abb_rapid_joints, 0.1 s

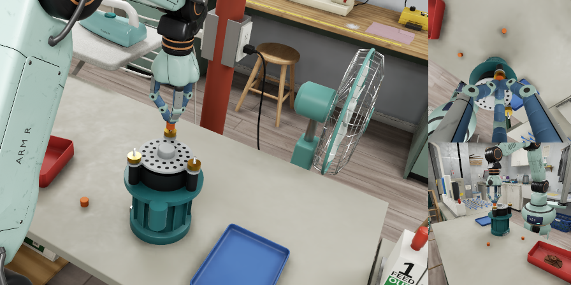R joints 20 18 88 3 65 80, 476 -171 249, 1 0 -100, -20 -98 0, 0, tips 0 -8 147, 7 4 147, -6 3 147. Torso joints 249. Base. Camera -286 -227 733, 82 -4 -58, 4 -99 13
MoveAbsJ [20.1,18.4,87.5,3.5,65.1,80.1], vmax, fine, tool0;
g_MoveTo 0.0;
Set_thumb [0.0,-7.6,147.2];
Set_index [7.0,3.6,147.0];
Set_middle [-5.6,3.1,147.0];
Set_torso [248.6];
Set_base [0.0,0.0,0.0];

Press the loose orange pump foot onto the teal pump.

MoveAbsJ [19.9,19.2,87.9,3.5,64.1,80.1], vmax, fine, tool0;
Set_thumb [0.0,-3.1,145.2];
Set_index [1.5,1.2,144.5];
Set_middle [0.4,-0.3,144.0];
Set_base [0.0,0.2,0.0];
